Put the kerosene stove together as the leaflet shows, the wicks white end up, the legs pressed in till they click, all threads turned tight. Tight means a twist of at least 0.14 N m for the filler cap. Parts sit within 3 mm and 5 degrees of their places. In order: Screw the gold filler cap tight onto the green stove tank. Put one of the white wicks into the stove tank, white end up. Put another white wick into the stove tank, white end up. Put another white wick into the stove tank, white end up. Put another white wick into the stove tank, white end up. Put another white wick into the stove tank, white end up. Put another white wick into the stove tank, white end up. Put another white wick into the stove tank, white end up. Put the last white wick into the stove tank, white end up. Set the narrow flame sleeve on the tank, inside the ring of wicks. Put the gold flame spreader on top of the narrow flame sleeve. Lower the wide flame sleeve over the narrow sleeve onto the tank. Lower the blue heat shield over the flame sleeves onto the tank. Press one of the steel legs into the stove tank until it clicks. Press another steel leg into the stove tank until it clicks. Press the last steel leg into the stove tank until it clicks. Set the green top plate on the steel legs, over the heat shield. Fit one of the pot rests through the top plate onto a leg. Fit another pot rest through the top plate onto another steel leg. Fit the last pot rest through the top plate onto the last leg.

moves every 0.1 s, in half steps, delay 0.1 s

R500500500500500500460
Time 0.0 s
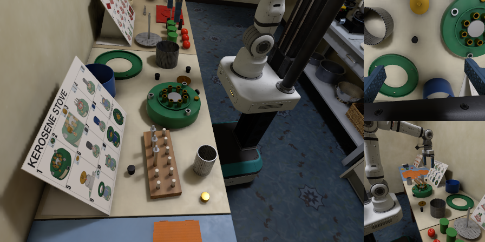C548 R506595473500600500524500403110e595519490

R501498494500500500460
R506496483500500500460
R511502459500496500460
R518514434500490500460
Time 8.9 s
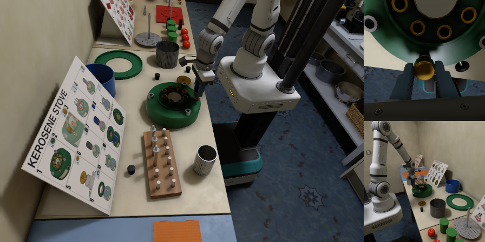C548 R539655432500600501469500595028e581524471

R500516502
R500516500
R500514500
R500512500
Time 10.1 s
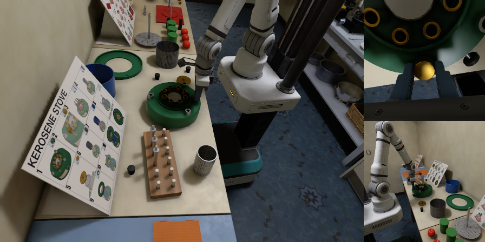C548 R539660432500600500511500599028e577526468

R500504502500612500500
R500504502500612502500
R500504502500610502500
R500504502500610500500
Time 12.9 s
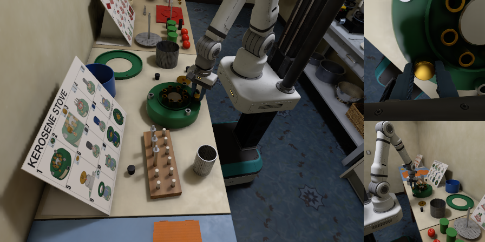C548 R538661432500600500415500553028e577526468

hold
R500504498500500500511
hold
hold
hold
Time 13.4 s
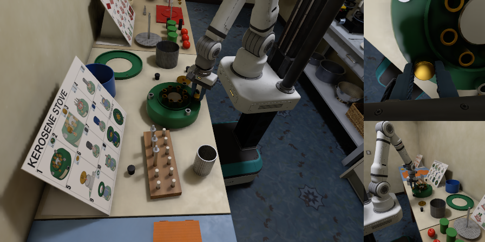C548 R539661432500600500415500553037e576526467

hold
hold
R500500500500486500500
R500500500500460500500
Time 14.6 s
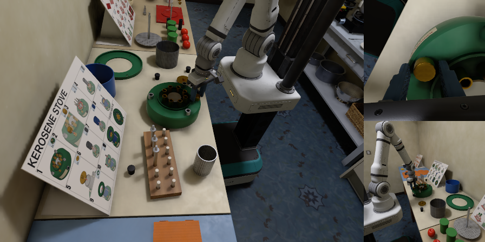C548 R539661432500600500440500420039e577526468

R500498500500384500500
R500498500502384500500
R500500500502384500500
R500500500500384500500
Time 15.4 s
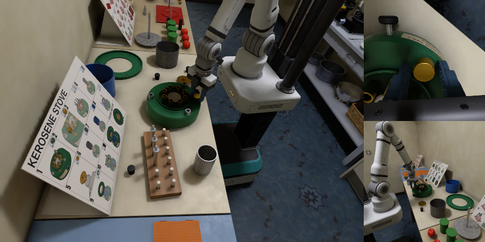C548 R539661432500600500579500439039e577526468

R500498500500384502500
R500498500502384502500
R500500500502384500500
R500500500500384500500
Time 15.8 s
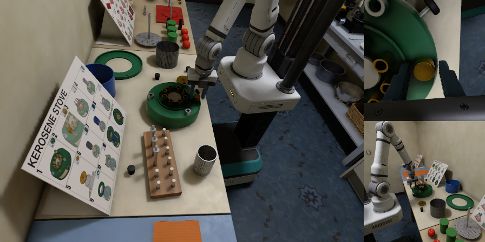C548 R539661432500600500598500517039e577526468

R500500500500394500500
R500498500500412500500
R500500500500440500500
R500500500500472500500
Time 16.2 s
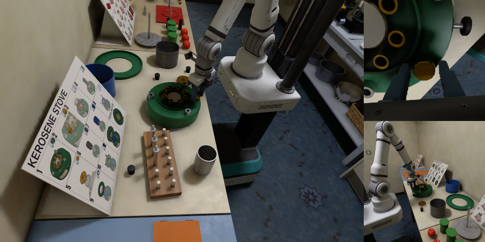C548 R538661432500600500561500579039e577526468

hold
hold
R500500500500500500460
hold
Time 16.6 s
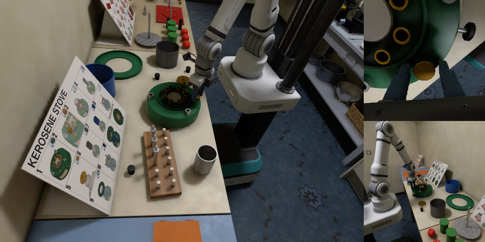C548 R539661432500600500559500581037e577526468

hold
hold
hold
hold
R500500500500516500500
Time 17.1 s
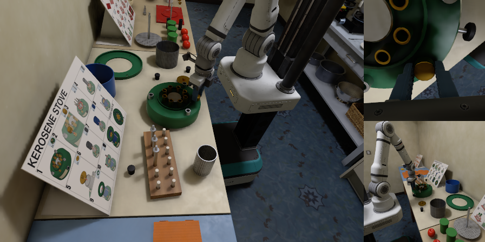C548 R539661432500600500559500581029e577526468

R500500500500542500500
R500500500500572500500
R500500500500596500500
R500500500500610500500
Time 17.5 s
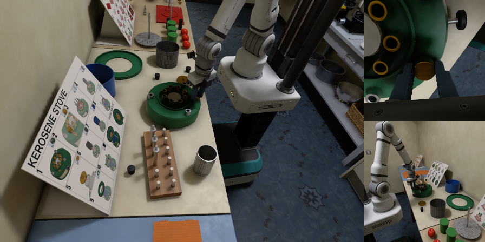C548 R538661432500600500589500546029e577526468

R500500500500614500500
R500500500500616500500
R502500500500616500500
R502500500498616500500
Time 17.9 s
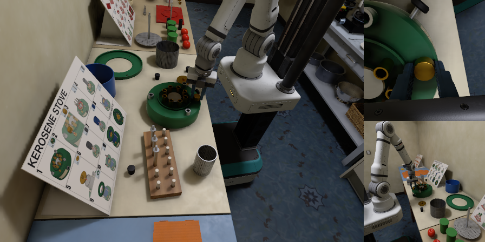C548 R538661432500600500594500466029e577526468

R502500500498616500500
R502500500500616500500
R502500500500616500500
R502500500498616500500
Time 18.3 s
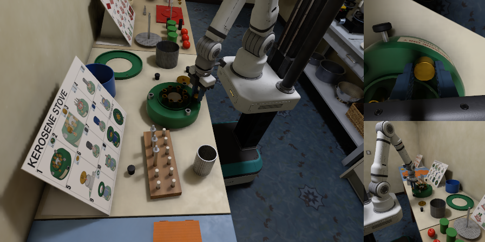C548 R538661432500600500548500412029e577526468

R502500500498616500500
R502500500498616500500
R502500500498616500500
R502500500498616500500
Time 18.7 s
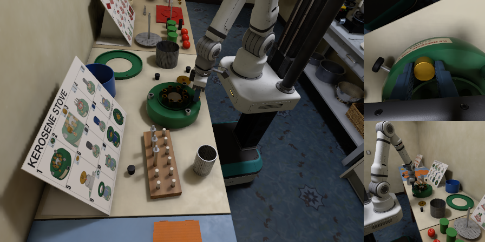C548 R538661432500600500468500405029e577526467

R502500500498616500500
R502500500498616500500
R502500498498616500500
R502500498498616502500
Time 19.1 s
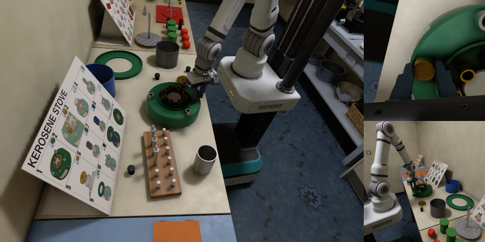C548 R538661432500600500408501460029e576526467

R502500498498616502500
R500500498498606500500
R500500500500588500500
R500500500500560500500
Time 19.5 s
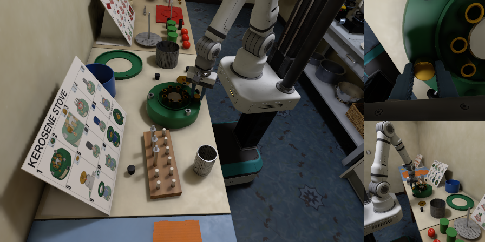C548 R538661432500600500407500536029e576526467

R500500500500528500500
hold
hold
R500500500500500500510
hold
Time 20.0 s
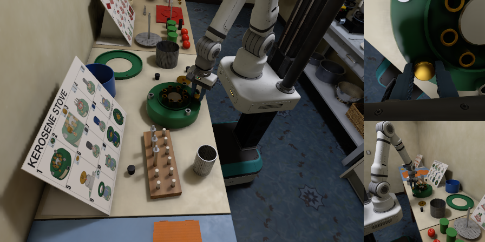C548 R538661432500600500415500553029e576526467

hold
hold
R500500500500496500500
R500500500500472500500
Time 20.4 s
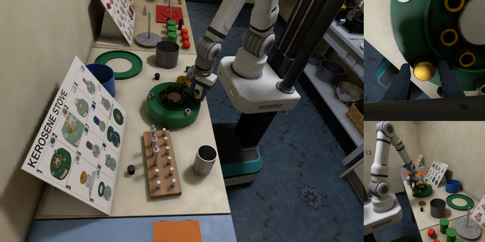C548 R538661432500600500415500553039e576526467

R500498500500444502500
R500498500500416502500
R502500500500396500500
R500500500500386498500
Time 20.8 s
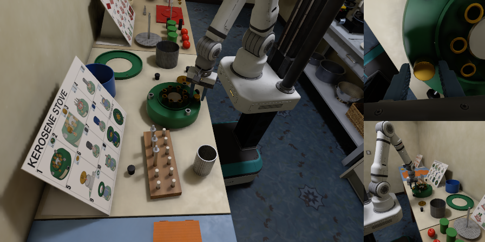C548 R538661432500600500401500510039e577526468

R500500500500384500500
R500500500500384500500
R502500500502384500500
R500498500502384500500
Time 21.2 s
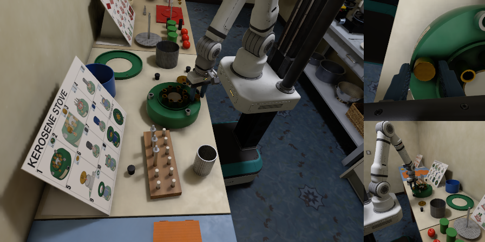C548 R539661432500600500425500434039e576526467

R500498500500384500500
R500500500500384500500
R500500500500384500500
R500500500500384500500
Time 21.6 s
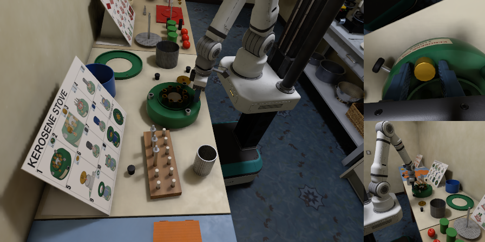C548 R539661432500600500499500400039e577526468

R500498500500386500500
R500500500500386500500
R500500500502384500500
R500500500502384500500
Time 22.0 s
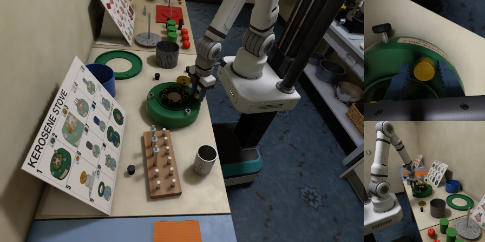C548 R539661432500600500565499424039e577526468

R500498500500384500500
R500498500500384500500
R500500500500384500500
R500500500500384500500
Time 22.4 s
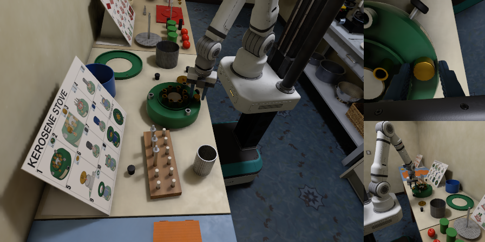C548 R539661432500600500600500507039e577526468

R500500500500388500500
R500498500500404502500
R500498500500424502500
R500500500500456500500
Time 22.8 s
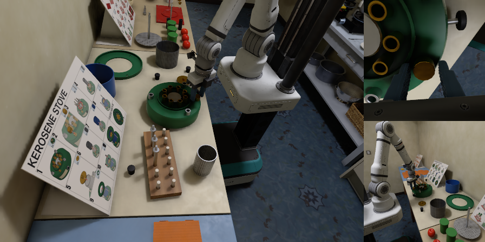C548 R539661432500600500569500572039e577526468

hold
R500500500500498500500
R500498500500500500461
hold
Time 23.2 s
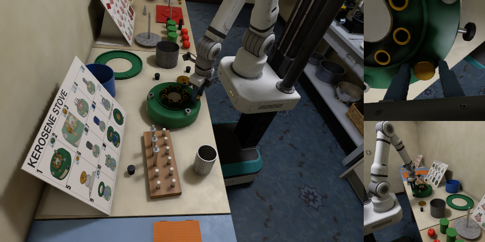C548 R538661432500600500559500581039e577526468

R500500500
hold
hold
hold
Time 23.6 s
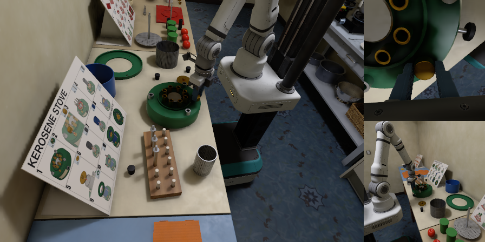C548 R538661432500600500559500581029e577526468

R500500500500504500500
R500500500500528500500
R500500500500556500500
R500500500500584500500
R500500500500604500500
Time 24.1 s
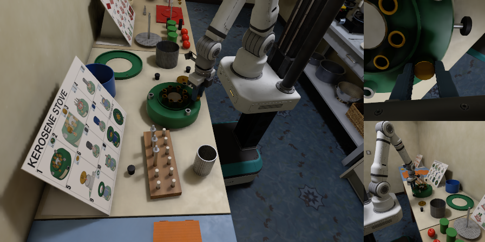C548 R538661432500600500573500568029e577526468

R500500500500614500500
R500502500500616500500
R502502500500616500500
R502500500500616500500
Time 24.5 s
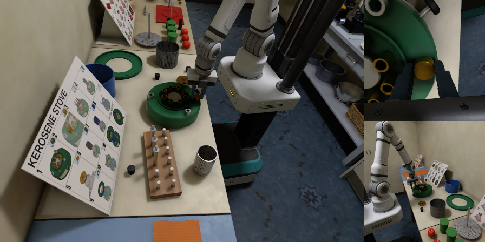C548 R538661432500600500599500487029e577526468

R502500500498616500500
R502500500498616500500
R502500500500616500500
R502502500500616500500
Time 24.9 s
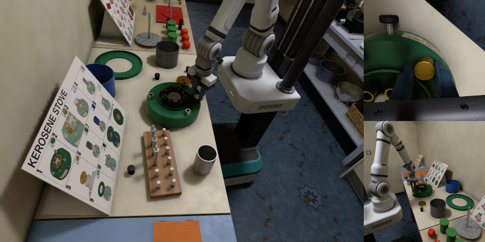C548 R538661432500600500557500418029e577526468

R502502500498616500500
R502500500498616500500
R502500500498616500500
R502500500498616500500
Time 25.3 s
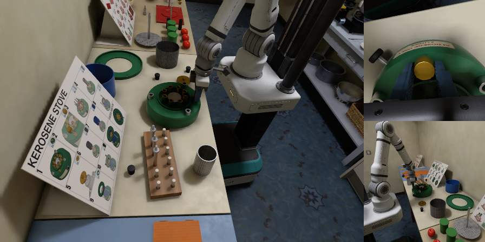C548 R538661432500600500478500403029e577526468

R502502500498616500500
R502502500498616500500
R502502500498616500500
R502500500498616500500
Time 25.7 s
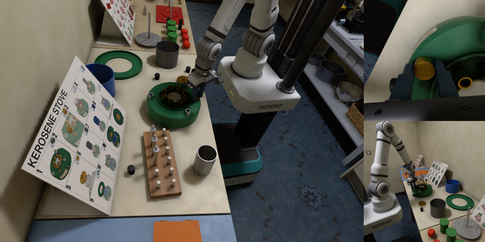C548 R538661432500600501419501442029e576526467

R502500500498616502500
R500500500500612502500
R500500500500598500500
R500500500500576500500
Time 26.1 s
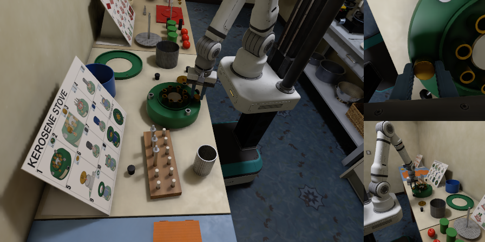C548 R538661432500600500402500520029e576526468

R500500500500544500500
hold
hold
hold
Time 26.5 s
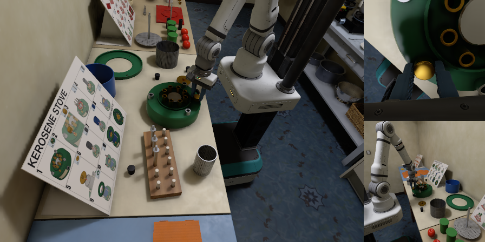C548 R538661432500600500415500553029e576526468

R500500500500500500510
hold
hold
hold
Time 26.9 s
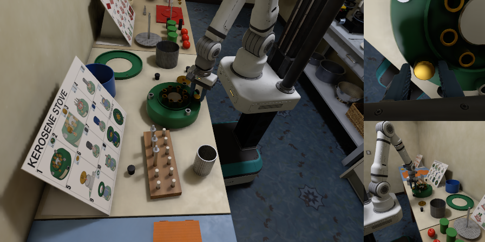C548 R538661432500600500415500553039e576526468

R500500500500484500500
R500500500500458500500
R500500500500430500500
R500500500500404500500
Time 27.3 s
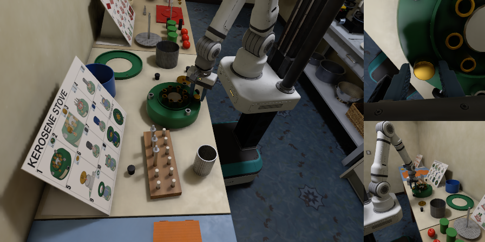C548 R538661432500600500407500536039e576526467

R500500500500390500500
R500500500500386500500
R500498500500384500500
R500498500500384500500
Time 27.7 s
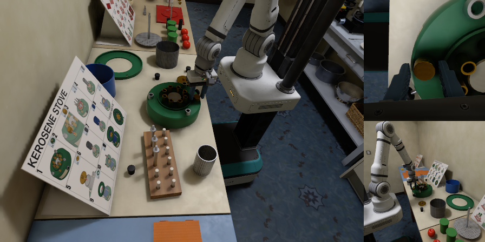C548 R538661432500600500408500460039e576526467

R500498500500384500500
R500500500500384500500
R502500500500384500500
R502500500500384500500
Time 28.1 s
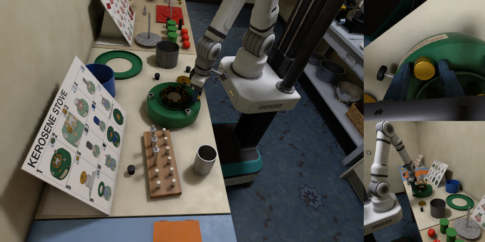C548 R539661432500600500478500402039e576526468

R500500500500384500500
R500500500500384500500
R500500500500386500500
R500498500500384502500
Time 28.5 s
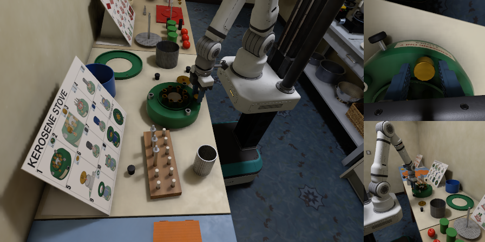C548 R539661432501600500557499418039e576526468

R500498500500384502500
R500500500502384500500
R500500500502384500500
R500500500500384500500
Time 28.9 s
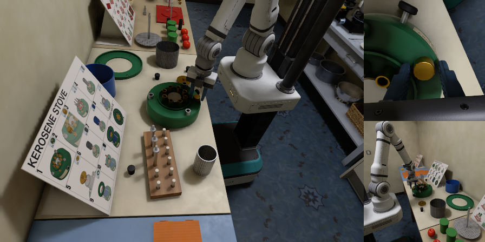C548 R539661432500600500599500487039e577526468

R500498500500386500500
R500500500500386500500
R500500500500394502500
R500500500500410502500
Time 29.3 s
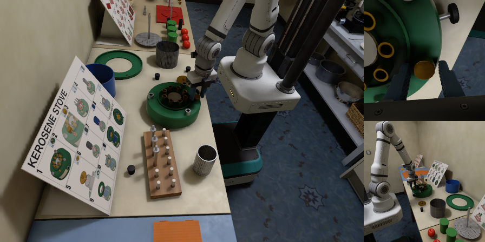C548 R539661432501600500584500555039e577526468

R500498500500440500500
R500500500502472500500
hold
R500500500500500500500
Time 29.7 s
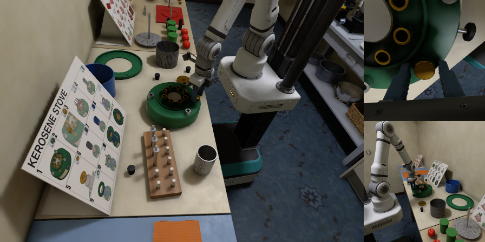C548 R539661432500600500559500581039e577526468

R500500500500500500496
hold
R502500500500500500496
R500498500500500500496
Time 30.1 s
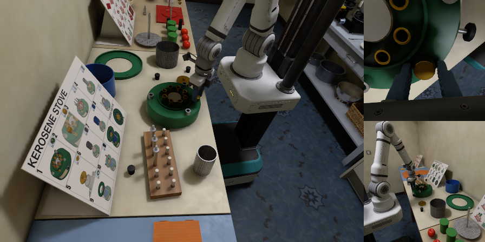C548 R539661432500600500559500581033e577526467

R500498500500500500496
R500500500500500500496
hold
R500500500500502500496
R500500500500516500505
R500500500498542500500
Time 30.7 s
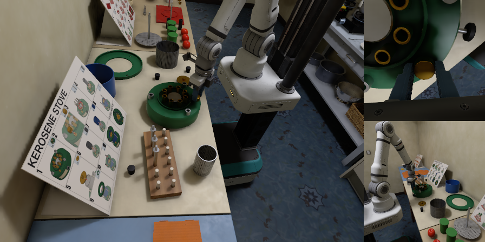C548 R539661432500600500560500580029e577526468

R500500500498570500500
R500500500500596500500
R500500500500610500500
R500500500500616500500
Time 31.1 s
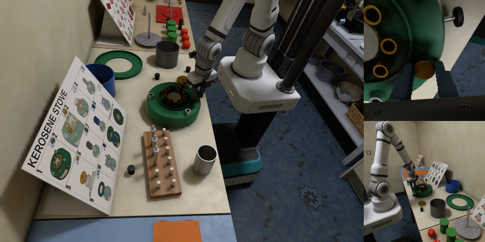C548 R538661432500600500589500546029e577526468

R502500500498616500500
R502500500498616500500
R502500500500616500500
R502500500500616498500
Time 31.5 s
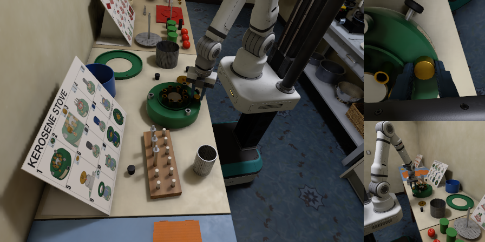C548 R538661432500600499594500466029e577526468

R502500500498616498500
R502500500498616500500
R502500500498616500500
R502500500498616498500
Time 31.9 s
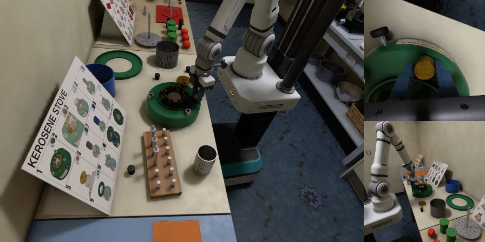C548 R538661432499600500529500404029e577526468

R502500500498616498500
R502500500498616500500
R502500500500616500500
R502500500498616500500
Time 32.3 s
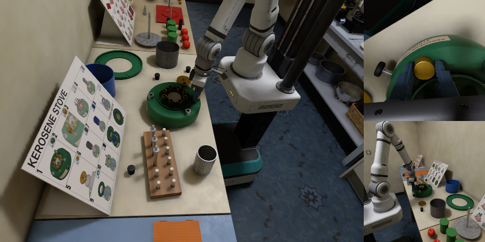C548 R538661432500600500449500414029e576526467

R502500500498616500500
R502500500498616500500
R502500500500616500500
R502500500500616500500
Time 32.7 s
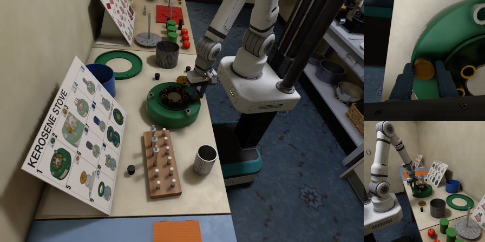C548 R538661432500600500405500469029e576526468

R502500500500606500500
R500500500498590500500
R502500500500562500500
R502500500500530500500
